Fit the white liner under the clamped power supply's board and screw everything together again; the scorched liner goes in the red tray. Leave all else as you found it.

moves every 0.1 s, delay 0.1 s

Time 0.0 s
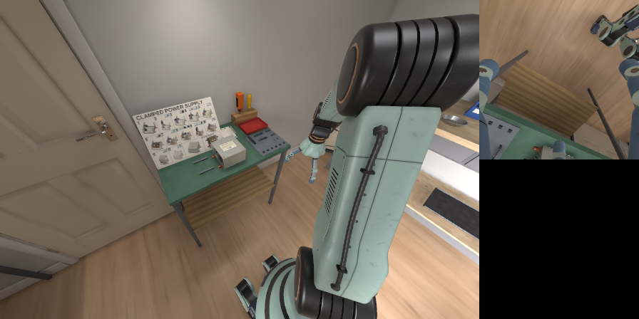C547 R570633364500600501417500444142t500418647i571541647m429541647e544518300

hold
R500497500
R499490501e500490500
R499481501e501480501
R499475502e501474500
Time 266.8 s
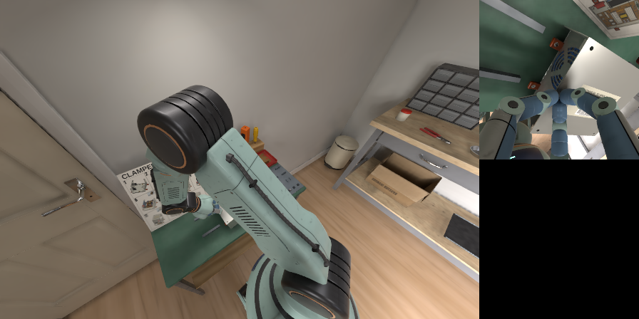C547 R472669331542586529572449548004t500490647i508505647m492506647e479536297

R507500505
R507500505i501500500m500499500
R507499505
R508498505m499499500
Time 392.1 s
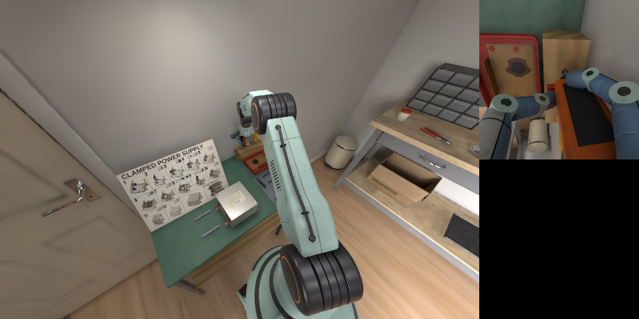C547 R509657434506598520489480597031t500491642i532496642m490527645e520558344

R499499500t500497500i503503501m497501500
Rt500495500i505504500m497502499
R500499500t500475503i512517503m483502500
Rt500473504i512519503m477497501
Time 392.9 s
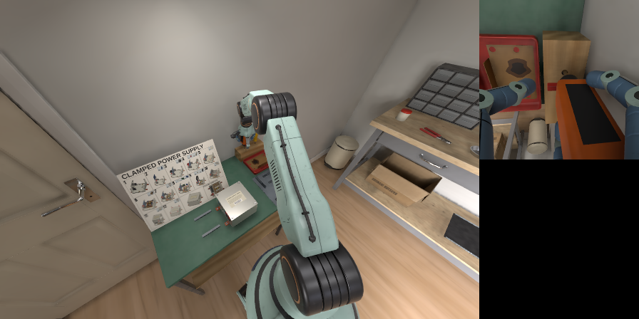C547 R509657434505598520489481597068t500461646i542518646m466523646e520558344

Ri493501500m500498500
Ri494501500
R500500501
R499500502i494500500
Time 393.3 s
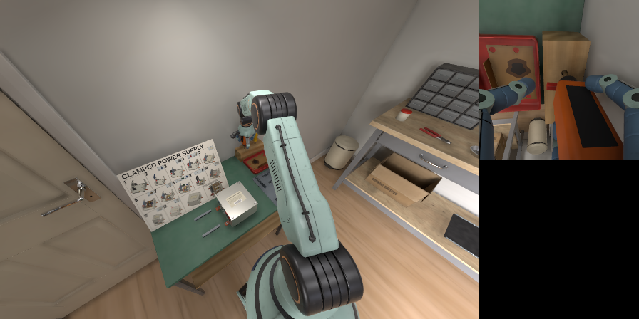C547 R509657434505598520489481597066t500460647i538520647m465520646e520558344

R499500502i494500500
R499500502i494500500
R499500502i494500499
R499500502
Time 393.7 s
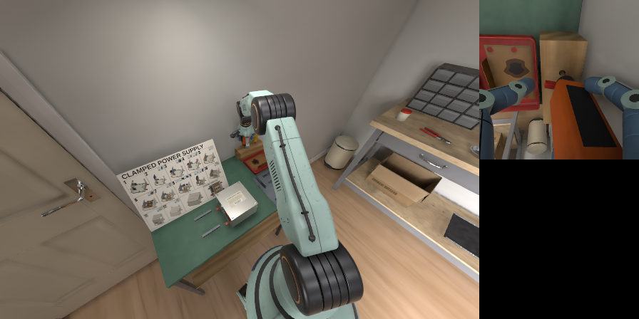C547 R508657435505598520489481597064t500460647i535521647m465520646e520559345

R499500502
R498500502i498500499
hold
R499500502i500501500
hold
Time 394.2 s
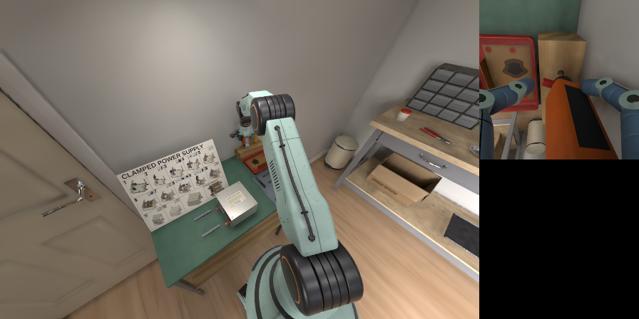C547 R508657435504598521489480597062t500460647i532519646m465520646e519559345

Ri501502500m500499501
Ri501503499
R500498499i502503499
R501494497
R501482498i502503500
R501471499m500500499
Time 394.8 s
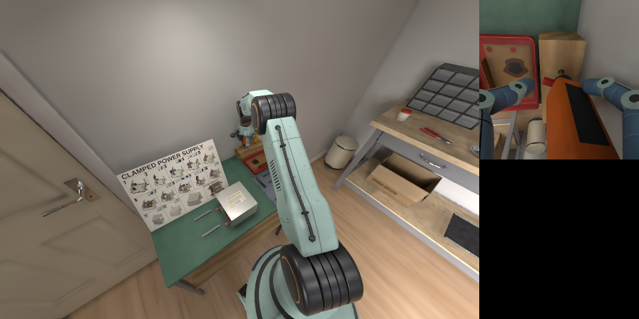C547 R508656435505598521489480597063t500460647i533520646m465520647e520558344

R501461500i501499501
R501455500
R501453497
R504456494
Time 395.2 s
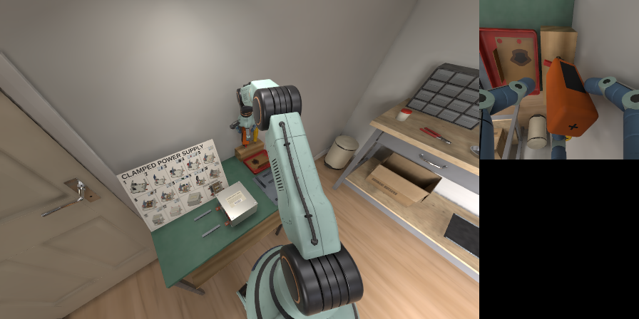C547 R509640434505598521489480597064t500460647i535521647m465519646e521551341

R509464487
R512475482
R508487487
hold
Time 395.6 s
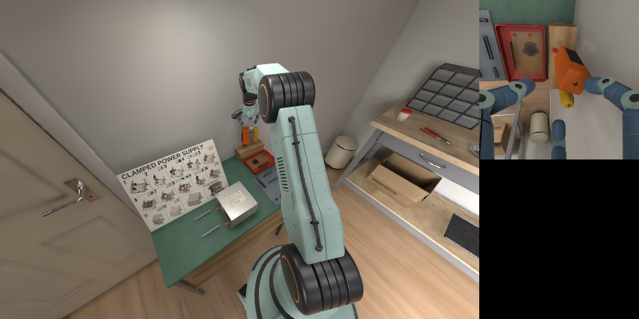C547 R512624429505598521489480597064t500460647i535520647m465519646e523541334

hold
hold
hold
hold
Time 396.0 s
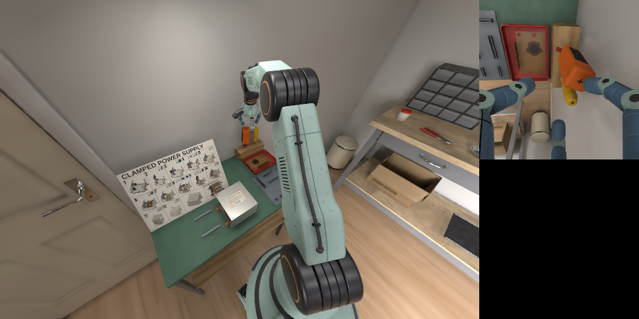C547 R513623428505598520489481597064t500460647i535520647m465520646e523540333

hold
hold
hold
hold
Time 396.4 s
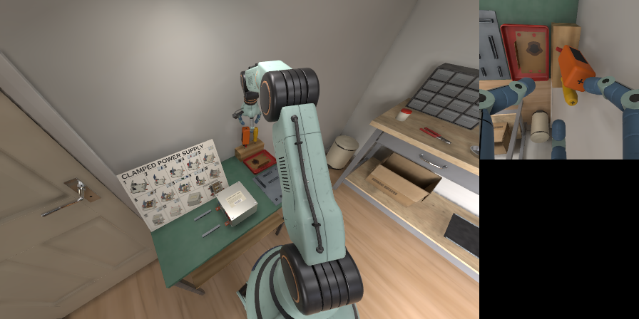C547 R513623428505598520489481597064t500460647i535520647m465520646e523540333

hold
hold
hold
hold
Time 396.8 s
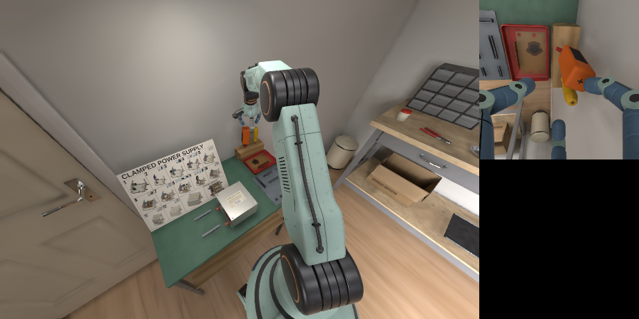C547 R513623428505598520489481597064t500460647i535520647m465520646e523540333

done
